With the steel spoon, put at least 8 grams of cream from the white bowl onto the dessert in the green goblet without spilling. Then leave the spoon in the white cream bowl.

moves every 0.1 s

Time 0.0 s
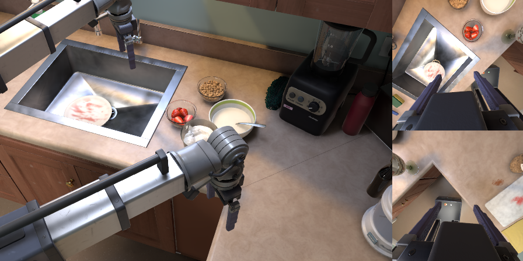C552 R514710354500600500545500411080e492647341 L447710487500600500545500411080e432647467

R500499499500500500460 L500499499
R502499505502500500460 L499499498502499498500
R504499515505500501460 L498498496505498496500
R508498527509499502500 L496497494509497493500
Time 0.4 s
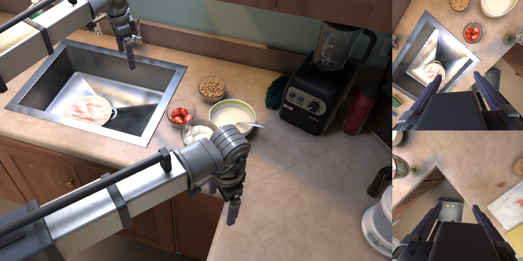C552 R515710358499600504545504411071e493647342 L446710486504600505546502411080e430647464

R512497538513499503460 L496495494513495491500
R514495545515499503500 L496492494515494488500
R515493548516499503500 L497489495515494487500
R515490547516500503500 L497486496514494487500
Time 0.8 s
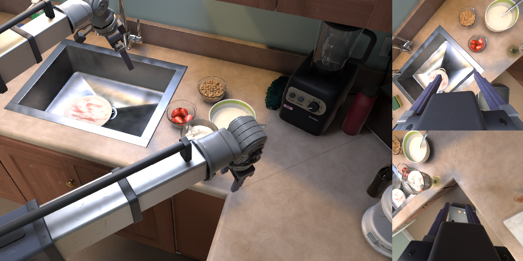C552 R521708377495597525546524414036e501647348 L445707484519595525554511417080e420647450

R515489546516500503500 L498483498514494487500
R515487546515500503500 L499480499515495487500
R515485546516500503500 L500478500514495486500
R516483545516501503500 L501476500514495486500
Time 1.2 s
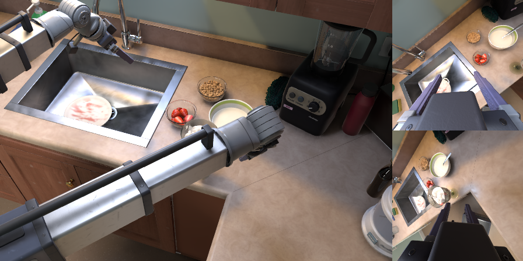C552 R527703396491589545544544422036e511647354 L445699484533583545563516424080e410647437

R516482544516501504500 L501473501514495486500
R516480543515501504500 L502471502514496485500
R517479542515502504500 L502469502513496485500
R518477541516502503500 L502467503513496485500
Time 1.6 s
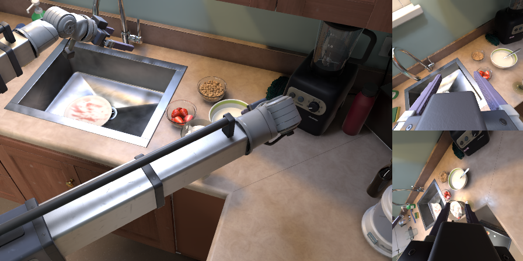C552 R533696412487579561540560431036e520647361 L445689485544567560570516431080e403647428

R518475540516502503500 L502464502513496484500
R519474539516503504500 L502462503513497484500
R520472538516503505500 L502461502513497484500
R521471537515503505500 L502460503513498484500
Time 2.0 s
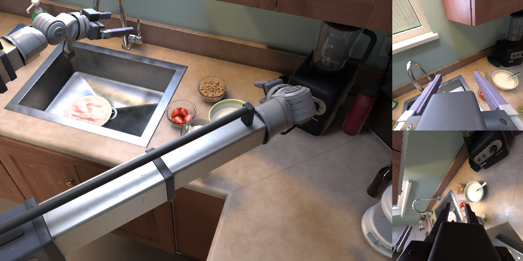C552 R543685430486561578533577446036e529647367 L447673486554542573577510437080e398647421

R522471535515503504500 L502458502513498484500
R522470534515504504500 L501457502513498484500
R523468532515504505500 L502457501513498484500
R521471527514503504500 L501462501511499485500
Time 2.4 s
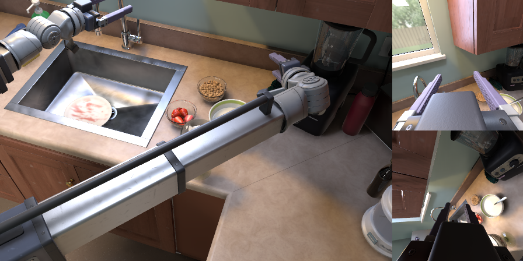C552 R552674444486542590525589462036e538647374 L447657488558515580580503441080e396647418

R517477520511503503500 L501469501509500488500
R510485512507502502500 L500480501506500493500
R504492505 L500490500503500497500
hold
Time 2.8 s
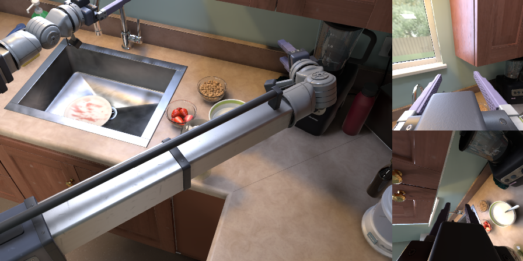C552 R556669449487535593522592469036e542647377 L448650488559505580581500441080e396647417

hold
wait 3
R499498498 L499498498
hold
hold
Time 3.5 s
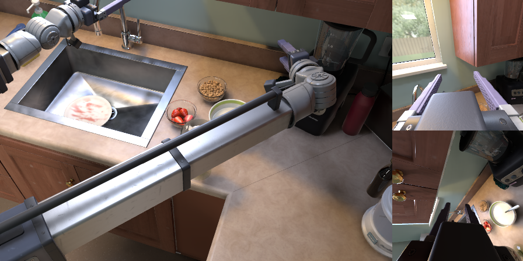C552 R556669448488534593522592469036e542647377 L447650488559505580580500441080e395647417

hold
R500499499
R500501499 L500501499
R500504499e500505500 L500504499e500505500
R499508499e500510500 L500508499e500510500
R499512499e500514500 L499512500e500514500
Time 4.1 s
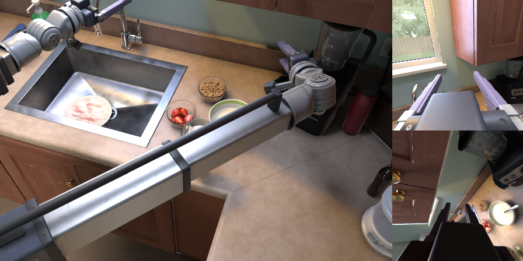C552 R556671448488535593522592469036e542649377 L448652488559505580580500441080e396649417

R499516499e500517500 L499516499e500517500
R500519499e500520500 L499519499e500520500
R500522499e500522501 L500522499e500522500
R500525499e500523501 L500525499e500523500
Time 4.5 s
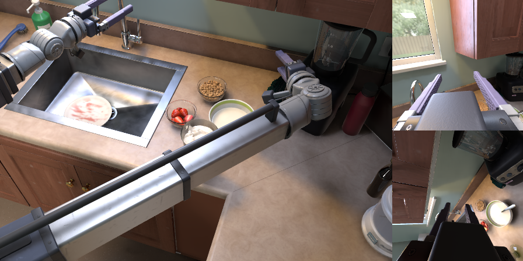C552 R556679448488535593522592469036e542657377 L447660488559505580581500441080e395657417

R500528500e500524502 L500528499e500524500
R499527500e500523501 L499527499e500523500
R499525499e500523501 L499525500e500523500
R500525499e500523500 L499525499e500523500
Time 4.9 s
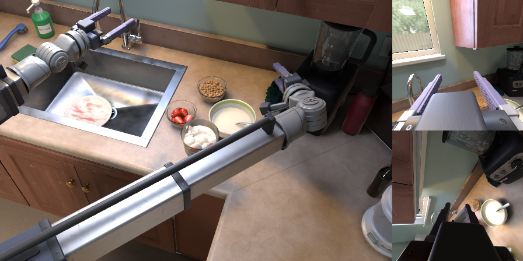C552 R556690448488536593523592467036e542667377 L447671488559506580581500441080e395667417

R500526499e500523500 L500525499e500523500
R500525499e500523500 L500525499e500523500
R499524499e500523500 L500525499e500523500
R499524499e500523500 L499524499e500523500
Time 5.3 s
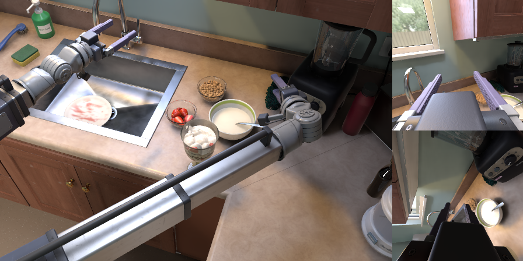C552 R556700448488536592523592467036e542677377 L447681488559507580581500441080e396677417

R500525499e500523500 L499524499e500523500
R500525499e500523500 L500525500e500523500
R500525499e500523500 L500525499e501523500
R500525499e500523500 L500525499e500523500
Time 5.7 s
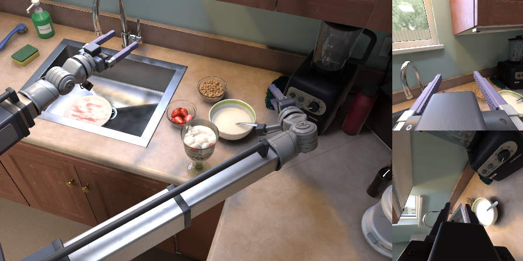C552 R556710448488536592523592467036e542687377 L448691488559507580581500441080e396687417

R500525499e500523501 L499525499e500523500
R499524499e500523500 L499524499e500523500
R499524499e500523500 L499524499e500523500
R499524500e500523500 L500524499e500523500
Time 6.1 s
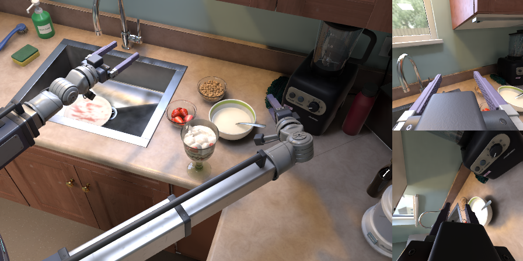C552 R556720448488536592523592467036e542697377 L447701488559507580581500441080e395697417

R500525500e500523501 L500524500e501523500
R500525500e500523501 L500524500e500523500
R500524499e500523500 L500524499e500523500
R500525499e500523500 L499526499e500523500
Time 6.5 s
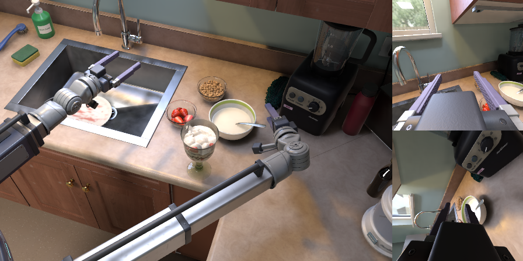C552 R556730449488536592523592467036e542707377 L448711488559506580581500441080e396707417

R500525499e500523500 L499525499e500523500
R499525499e500524500 L499525499e500524500
R499525499e500523500 L500525499e500523500
R500525499e500523500 L500525499e501523500
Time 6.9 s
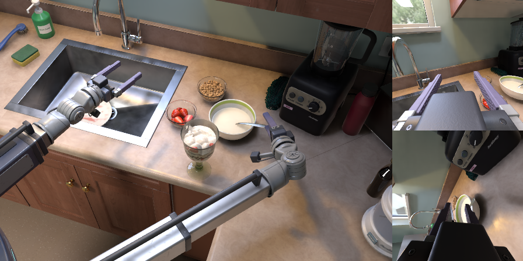C552 R556740448488536592523592467036e542717377 L447721488559507580581500441080e395717417

R500525499e500523500 L500525500e501523500
R500524499e500523500 L500524500e500523500
R499525499e500523500 L500524499e500523500
R500525500e500523501 L499524499e500523500
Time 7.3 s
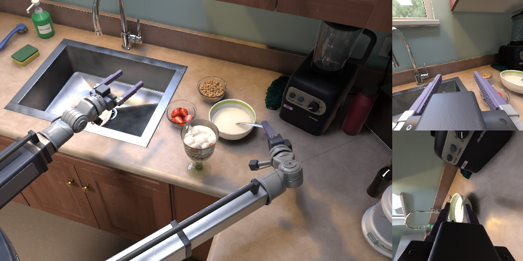C552 R556750448488536592523592467036e542727377 L448731488559507580581500441080e396727417

R500523500e500523500 L499523499e500523500
R500520500e500523499 L499521500e500523500
R499516499e500521498 L500516499e500521500
R499512499e500516499 L500512499e500516500
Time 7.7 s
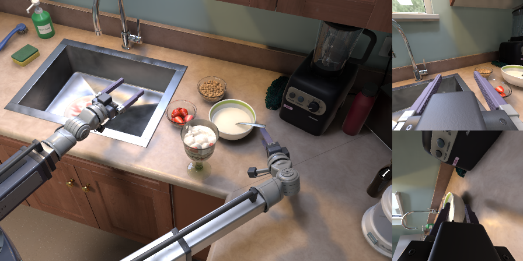C552 R556758448488535593522592469036e542736377 L447740488559505580581500441080e395736417

R500507499e500510500 L500508499e500510500
R500504499e500505500 Le500505500
Re500502500
hold
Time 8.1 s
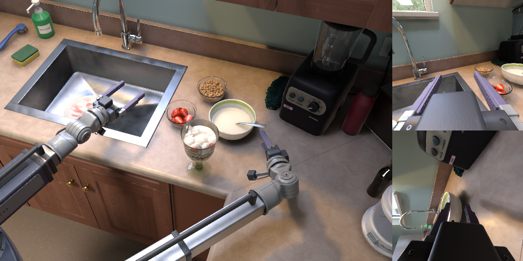C552 R556761448488535593522592468036e542739377 L447742488559505580581500441080e396739417

hold
hold
R500496500 L500497499
R500493500 L499494499
R500493499 L499493499
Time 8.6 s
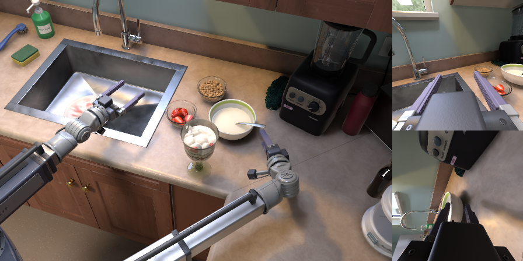C552 R556759448488535593522592469036e542738377 L447741488559505580581500441080e395738417

hold
L500498500
hold
R499498500
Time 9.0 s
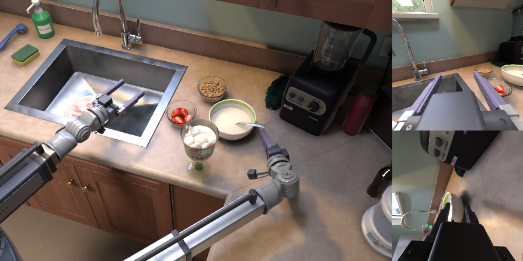C552 R556759448488534593522592469036e542738377 L447741488559505580581500441080e395738417

hold
hold
R499498504
R499498509
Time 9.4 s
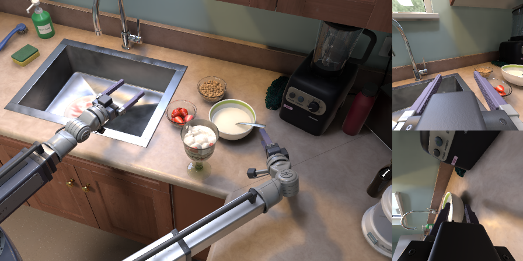C552 R555759450487534593522592469036e542737377 L447741488559505580581500441080e395737417

R497499517
R497500523
R496500525500500501500
R497499522
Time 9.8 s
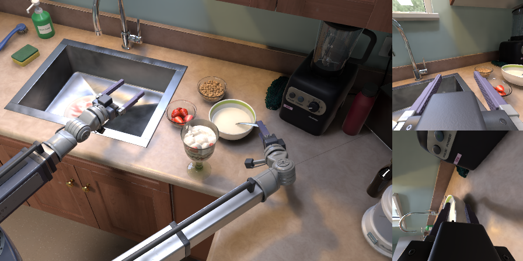C552 R554759459487535593522592468036e542737385 L447741488559505580581500441080e395737417

R498499516
R498499510
R498499505
hold
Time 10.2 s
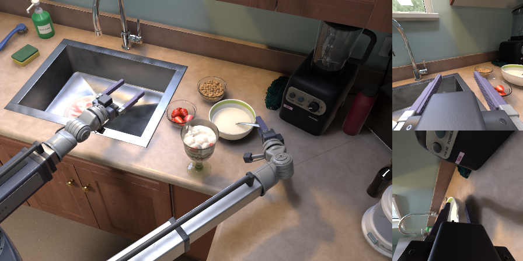C552 R554759463487535593522592468036e541737390 L447741488559505580581500441080e395737417

R500499499500500500471
hold
hold
hold
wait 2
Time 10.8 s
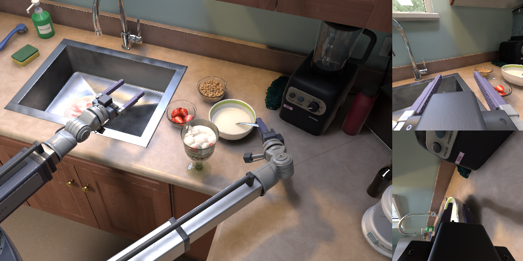C552 R554759463487535593522592468020e541737390 L447741488559505580581500441080e395737417

hold
hold
hold
hold
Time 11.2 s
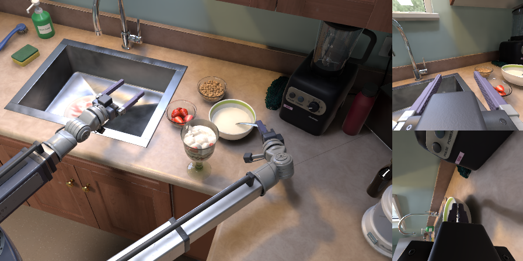C552 R554759463487535593522592468004e541737390 L447741488559505580581500441080e395737417

hold
hold
hold
hold
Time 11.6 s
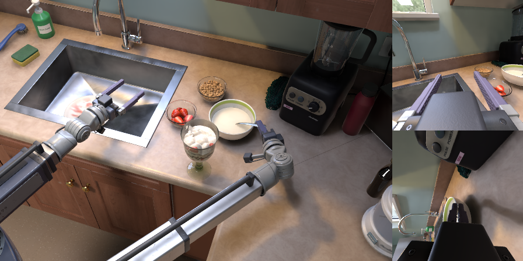C552 R554759463487535593522592468004e541737390 L447741488559505580581500441080e395737417

R498497497501500500500
R496496495
R492496490501499500500
R489497487501498501500
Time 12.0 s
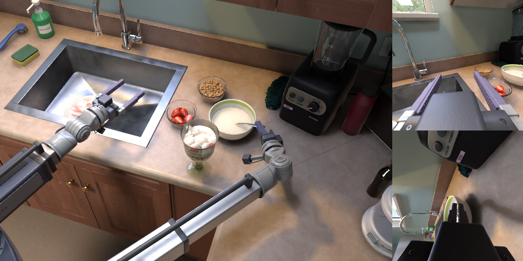C552 R552759461487534593522593469004e540737388 L447741488559505580581500441080e395737417

R487497486501497502500
R486497486501497502500
R486497488
R488498490500498501500
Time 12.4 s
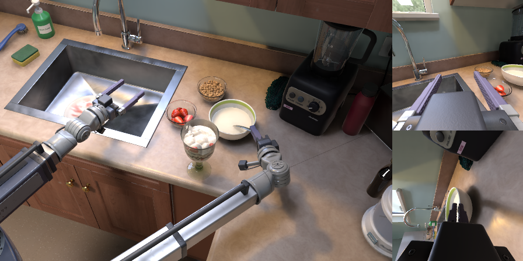C552 R547758456483533593521593471004e537737383 L447741488559505580581500441080e395737417

R491499493
R495499495
R497499497500499500500
R499499499500499500495
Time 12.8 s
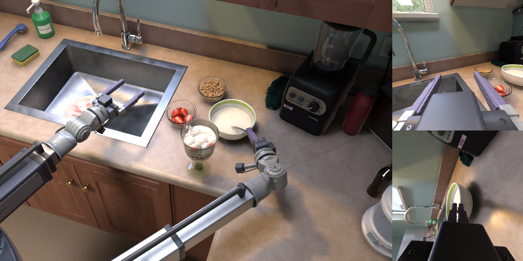C552 R544758454481533593520593471004e535737381 L447741488559505580581500441080e395737417

hold
hold
hold
R499498499
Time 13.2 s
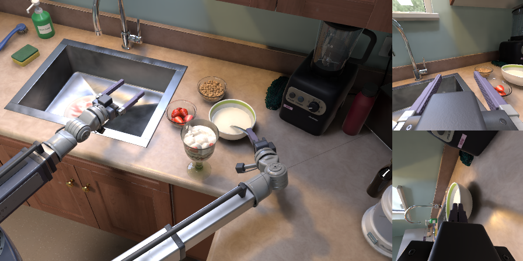C552 R544758454481533592521593471001e536737381 L447741488559505580581500441080e395737417

hold
hold
hold
hold
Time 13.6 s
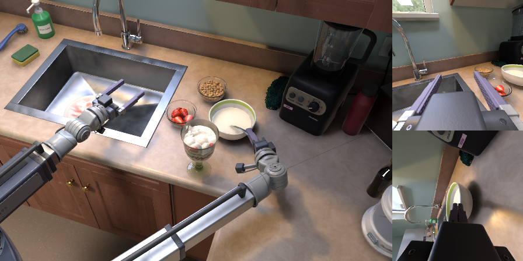C552 R544758454481533592521593471001e536737381 L447741488559505580581500441080e395737417

hold
hold
hold
hold
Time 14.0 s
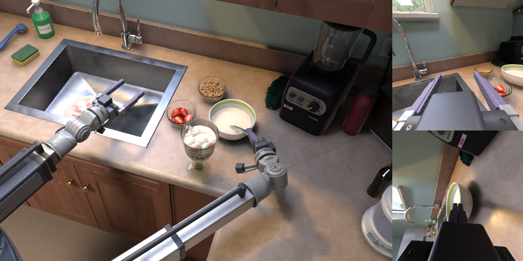C552 R544758454481533592521593471001e536737381 L447741488559505580581500441080e395737417

R503499499
R506499498
R511499497500500499500
R513499497
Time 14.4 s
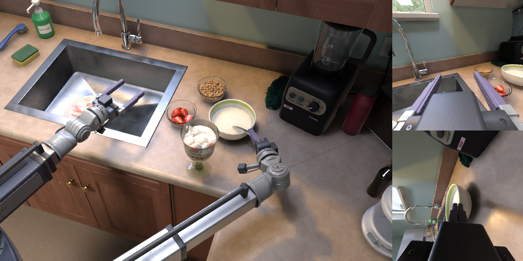C552 R546758453481533592521593471001e538737381 L447741488559505580581500441080e395737417

R511499497
R506499498
R504499498500500499500
R502499499501500499500
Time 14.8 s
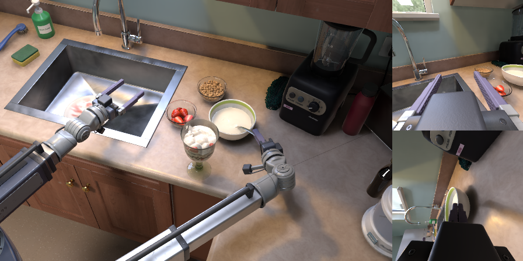C552 R550758453481533592522593471001e541737381 L447741488559505580581500441080e395737417

R500494500502500501500
R498489502504500503500
R496484503507500505500
R496481503508500506500
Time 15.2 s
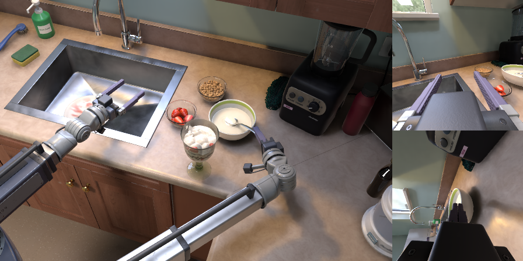C552 R549755453480527594518595476001e541737381 L448741488559505580581500441080e396737417

R497479501508500506500
R499479500508500506500
R500478498509500506500
R501478498509500506500
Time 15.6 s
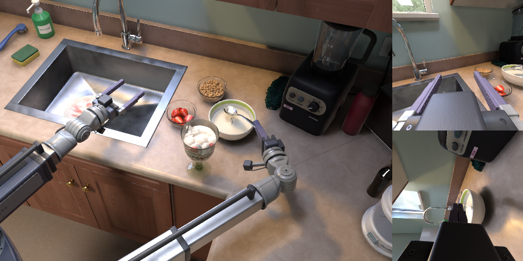C552 R549747454478515596510599487001e541737380 L447741488559505580581500441080e395737417

R501478497509500507500
R501478498508500507500
R501479498508500506500
R501481498508500505500
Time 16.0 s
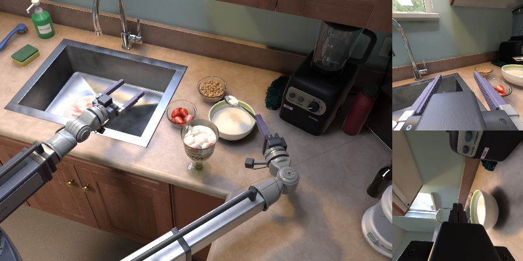C552 R549739453477502597501600498001e542737379 L447741488559505580581500441080e395737417

R501484498506500504500
R500487499505500503500
R500490499504500502500
R499493499503500502500
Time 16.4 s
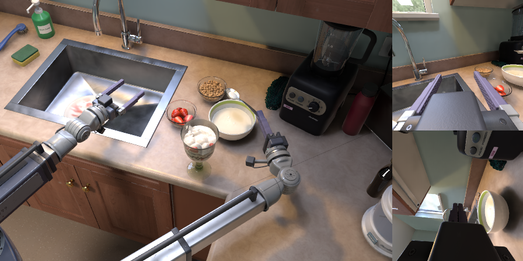C552 R550734453477495597497600505001e543737378 L447741488559505580581500441080e395737417

hold
hold
hold
hold
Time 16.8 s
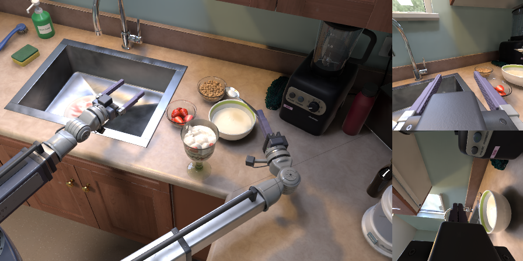C552 R549733453477494597496600506001e542737378 L447741488559505580581500441080e395737417

hold
hold
hold
hold
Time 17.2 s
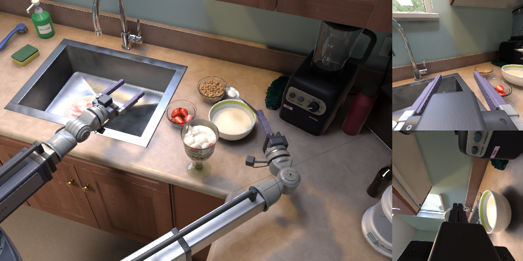C552 R549733453477494597496600506001e542737378 L447741488559505580581500441080e395737417

hold
hold
hold
hold
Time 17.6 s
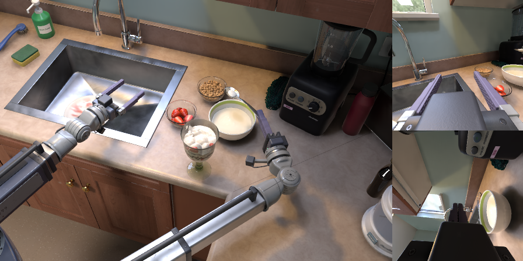C552 R549733453477494597496600506001e542737378 L447741488559505580581500441080e395737417

hold
hold
hold
hold
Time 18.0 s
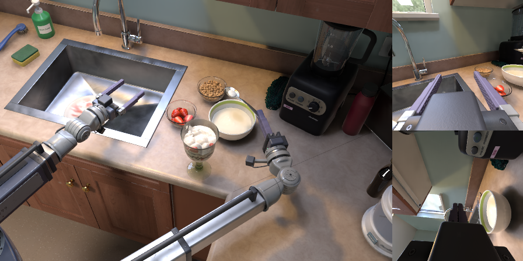C552 R549733453477494597496600506001e542737378 L447741488559505580581500441080e395737417

hold
hold
hold
hold
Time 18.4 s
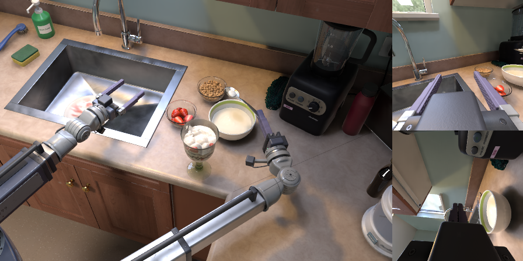C552 R549733453477494597496600506001e542737378 L447741488559505580581500441080e395737417

hold
hold
hold
hold
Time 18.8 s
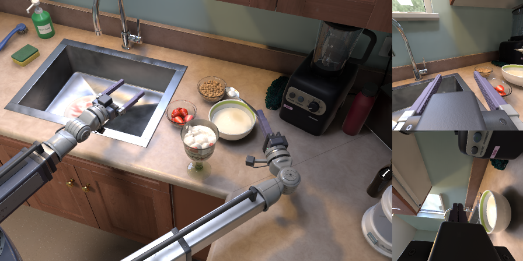C552 R549733453477494597496600506001e542737378 L447741488559505580581500441080e395737417

hold
hold
hold
hold
